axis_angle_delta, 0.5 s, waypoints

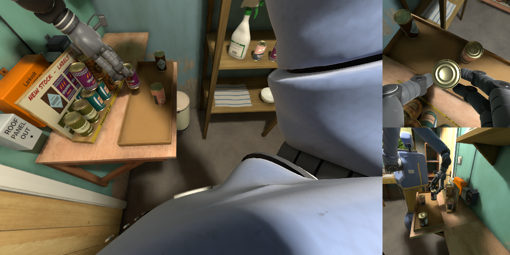R 668 -2 152, 1 -43 -90, -100 -4 0, 40, tips 0 -34 176, 15 33 178, -15 23 177. Base. Camera 119 -31 501, 49 -23 -84, -42 -91 0

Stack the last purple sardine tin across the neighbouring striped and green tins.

position: -4.3 6.4 4.7; rotation: 0.01 0.01 1.00 44.7; gripper: 2.5; thumb: 0.0 1.8 -0.5; index: 0.0 -1.7 -0.4; middle: 0.0 -1.3 -0.4
base: 0.0 0.0 0.0
